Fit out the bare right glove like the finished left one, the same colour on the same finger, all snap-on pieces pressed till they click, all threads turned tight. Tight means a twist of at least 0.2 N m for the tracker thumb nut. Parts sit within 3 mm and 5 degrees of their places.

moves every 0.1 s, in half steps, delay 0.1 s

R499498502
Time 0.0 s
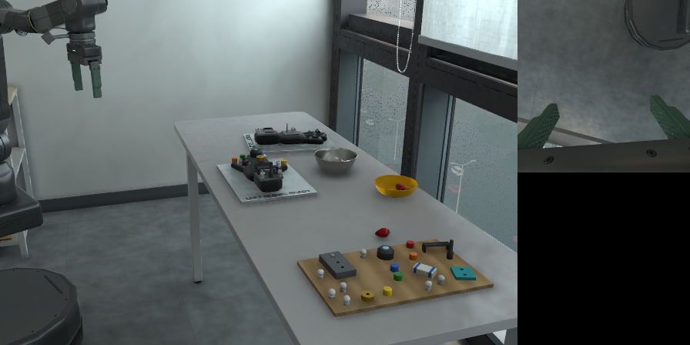C521 R385587620500600500435500576110e306541667

R499500502
hold
Re500492500
hold
Re497484500
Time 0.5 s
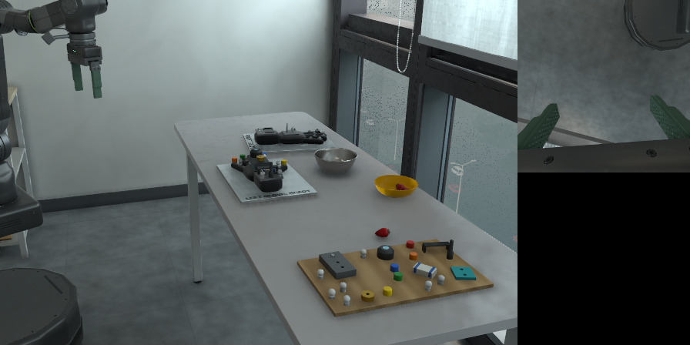C521 R385587620500600500435500576110e306540667

Re497480500
Re497476500
Re497476500
Re497474500
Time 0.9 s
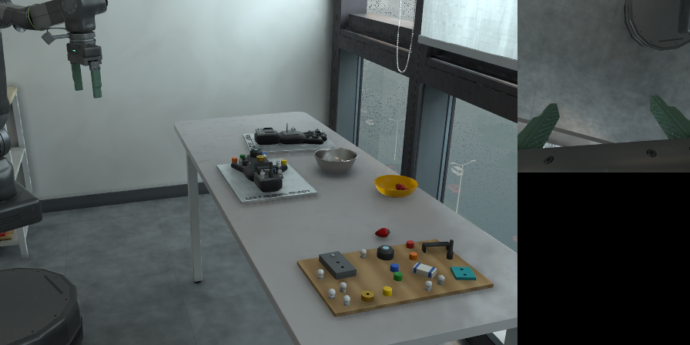C521 R385587620500600500435500576110e305536667

Re499472502
Re500468500
R499500502e500466500
Re500464500
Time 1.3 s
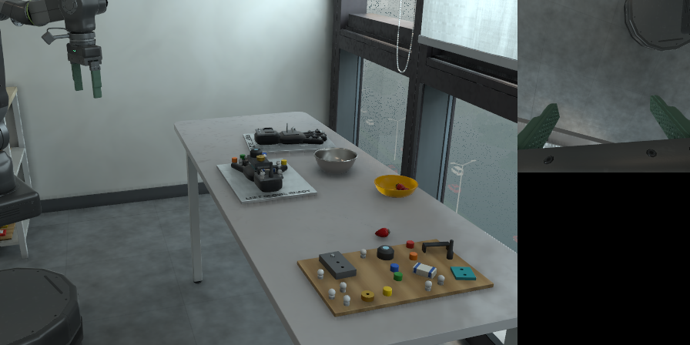C521 R385587620500600500435500576110e305530667

Re500462500
Re501460498
Re503460500
Re504460498
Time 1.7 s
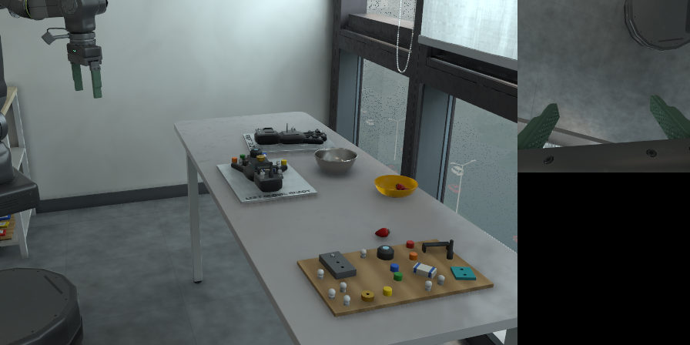C521 R385587620500600500435500576110e305520667

Re504460498
Re504460498
Re507460498
Re507460498
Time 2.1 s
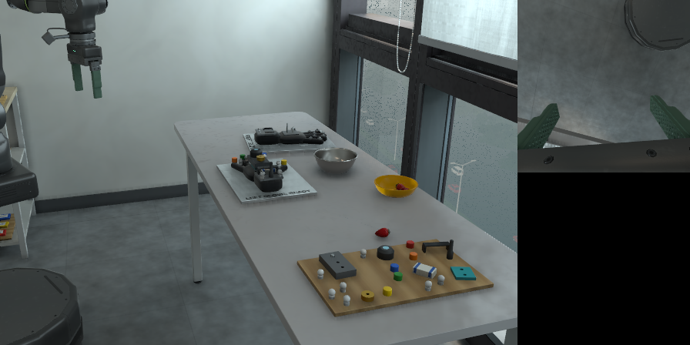C521 R385587620500600500435500576110e307512666

Re508460496
Re508460496
Re511460496
Re511460496
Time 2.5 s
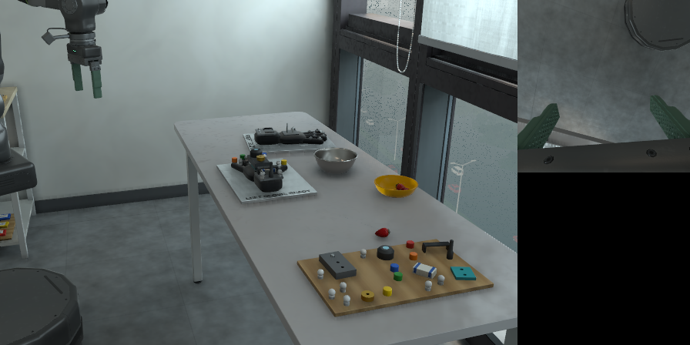C521 R385587620500600500435500576110e308505666

Re511462496
Re511464496
Re512464494
Re514464495
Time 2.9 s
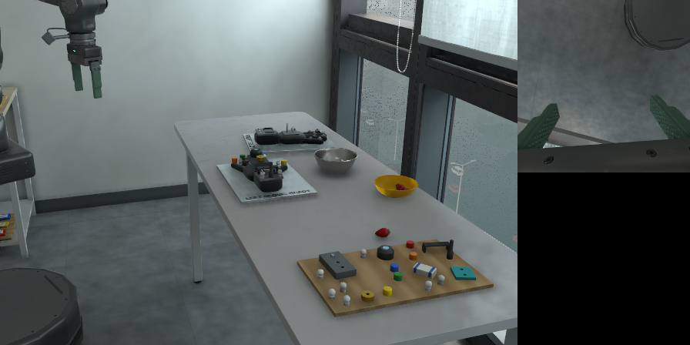C521 R385587620500600500435500576110e311495665

Re515464494
Re515464494
Re515464494
Re518466494
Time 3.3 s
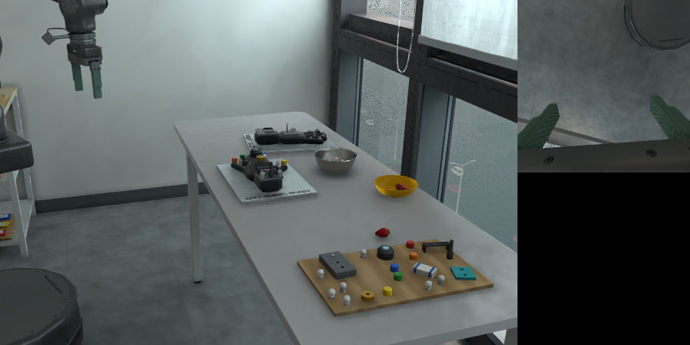C521 R385587620500600500435500576110e313489664

Re518466494
Re515468494
Re514474495
Re511480496
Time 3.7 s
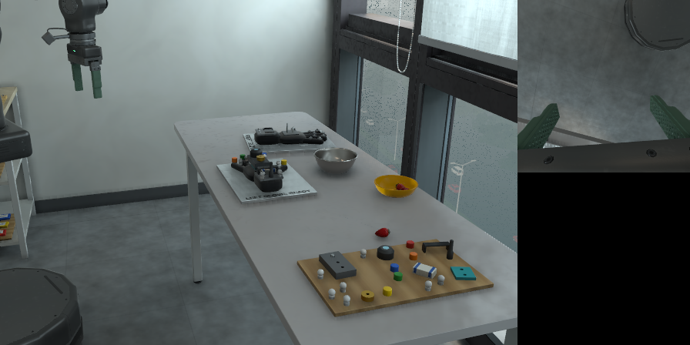C521 R385587620500600500435500576110e317482662

Re508484496
R499496502e508484496
Re507486498
hold
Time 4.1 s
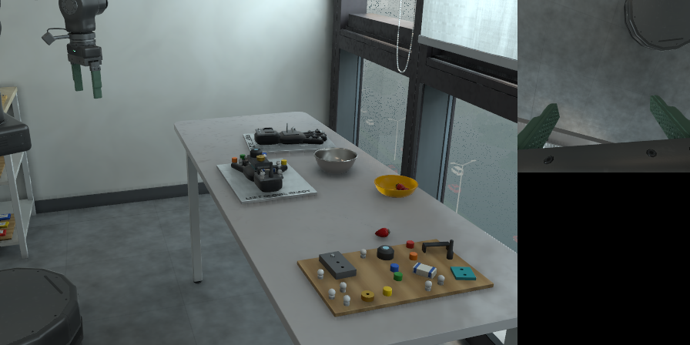C521 R385587620500600500435500576110e319478661

R497498500e504494498
Re504494498
hold
hold
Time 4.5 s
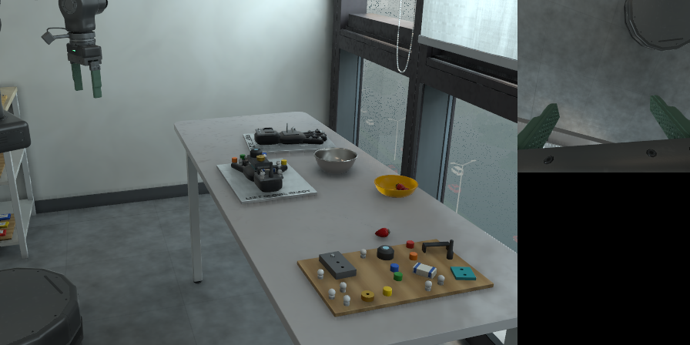C521 R385587619500600500435500576110e320477661

hold
hold
B502498499
B505493497
B510488495
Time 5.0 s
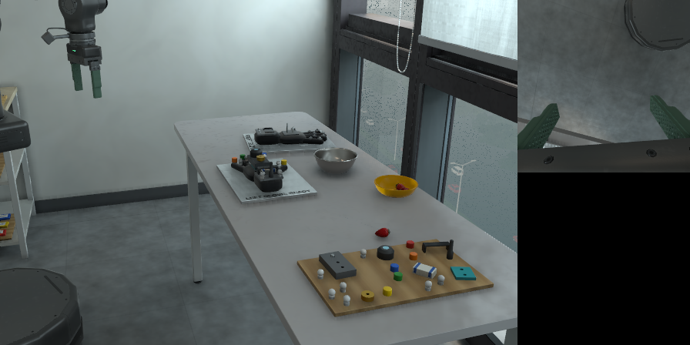C521 R385587619500600500435500576110e320477661

R502500501 B514483493
B517479491
B520474489
B524470488
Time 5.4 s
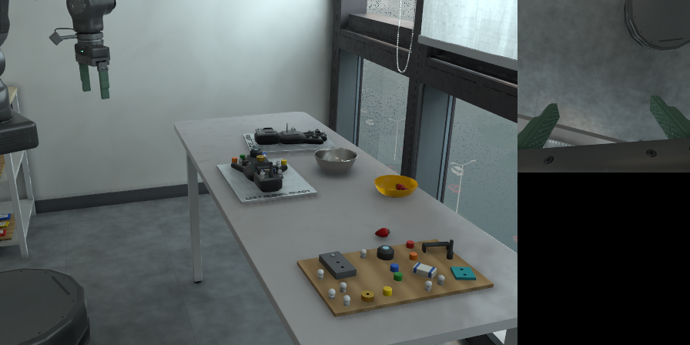C521 R394587615500600500437500578110e332477657

B528466486
B531462484
B533458482
B536454481
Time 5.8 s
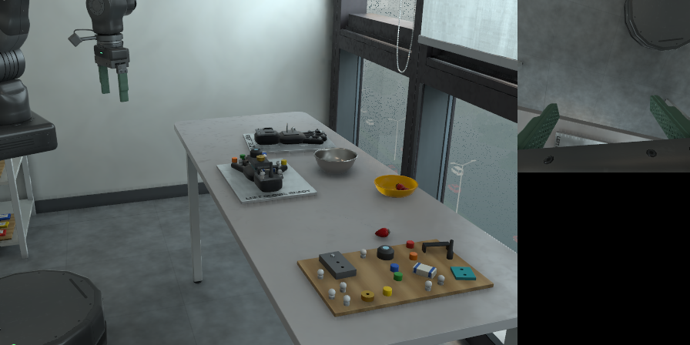C521 R408587607500600500440500580110e346477653

B538451480
B540449479
B542447478
B544445477
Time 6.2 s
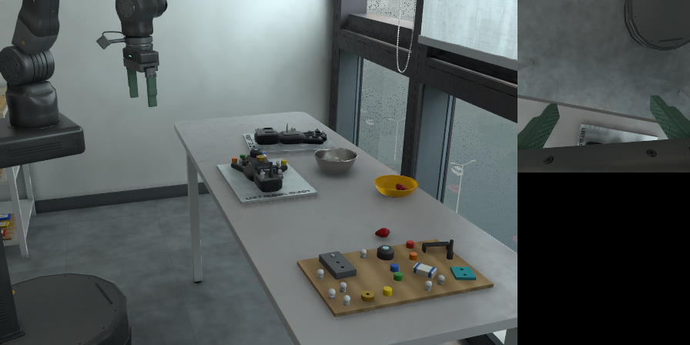C521 R433587592500600500446500584110e378477640

B545443476
B545442476
B546441476
B546441476
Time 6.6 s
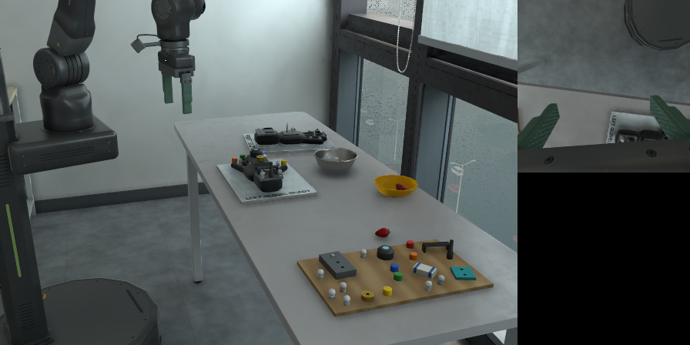C521 R454587577500600500451500587110e399477630

B546441475
B546441476
B545442476
B544444477
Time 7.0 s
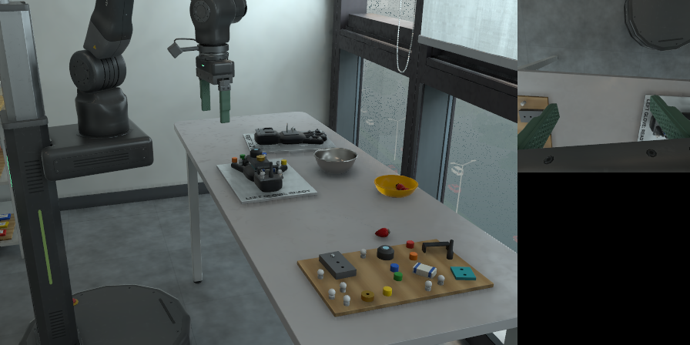C521 R479587557500600500458500591110e427477614

B542446477
B541448478
B539450479
B537453481
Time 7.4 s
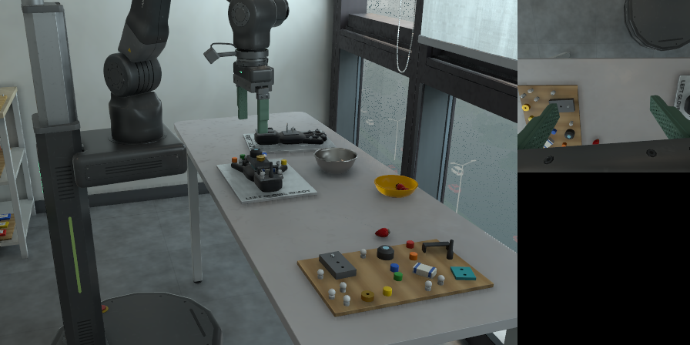C521 R500587537500600500464500593110e452477597

B535456482
B532460484
B529464485
B525468487
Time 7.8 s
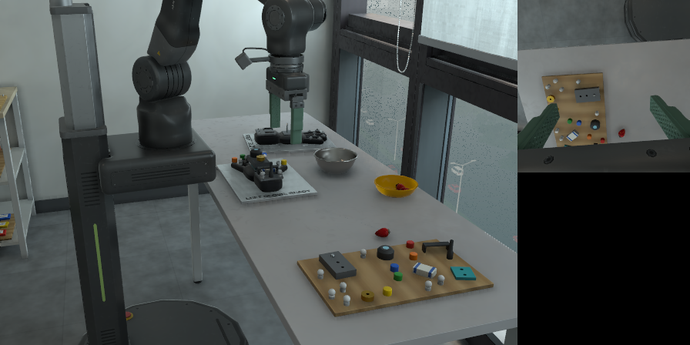C521 R516587520500600500469500595110e472476583

B522473488
B518477490
B515481492
B511486494
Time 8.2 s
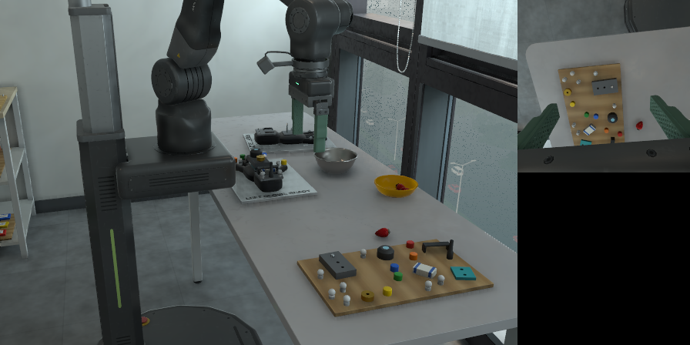C521 R526587508500600500472500596110e484476573

B508491496
hold
hold
hold
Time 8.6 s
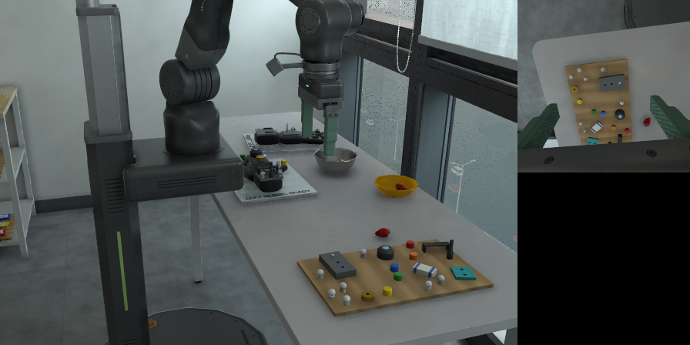C521 R530587504500600500474500596110e488476569

hold
hold
hold
hold
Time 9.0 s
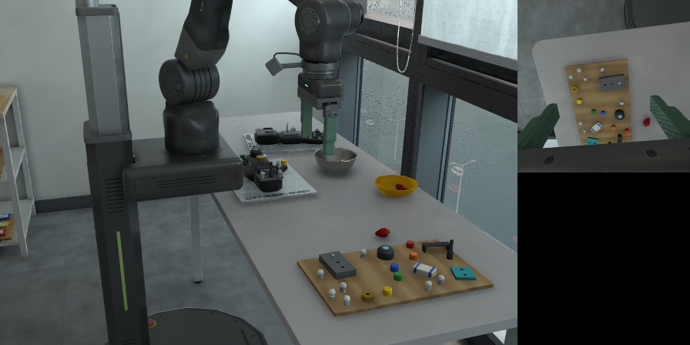C521 R529587504500600500473500596110e488477569

R516516495500502500460
R535538487500504500460
R557560479500504500460
R569572473500504500460
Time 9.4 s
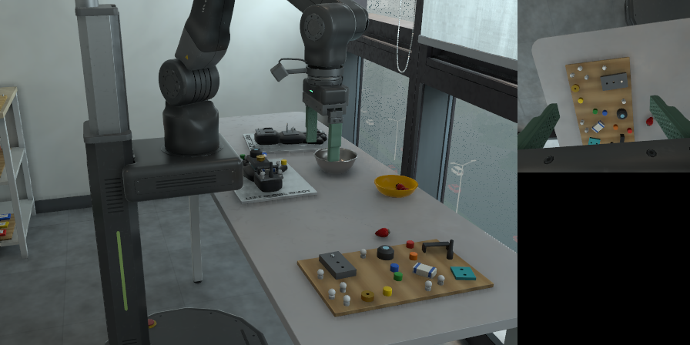C521 R534593502500600500475500597089e495481564

R576582471498506499460
R577586469498506499460
R577588469498506499479
R575590469498506499500
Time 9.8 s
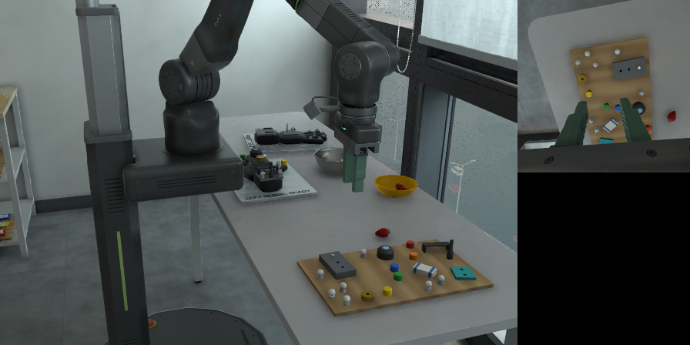C521 R549608496500600500478500598030e507491556

R565584475498506499500
R553574481500506500500
R535556487498506499500
R519542492
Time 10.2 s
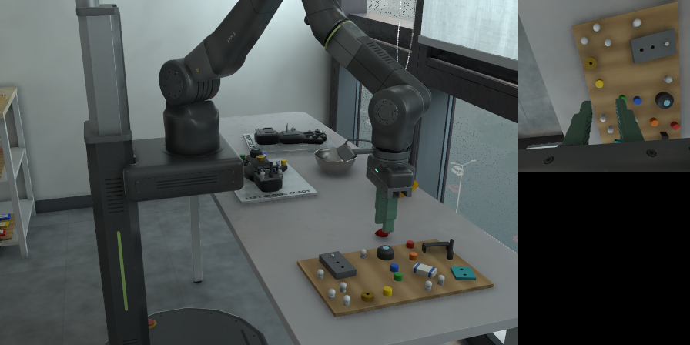C521 R564628490499600500483499599028e523510546

R508522496500502497500
R500510500
hold
hold
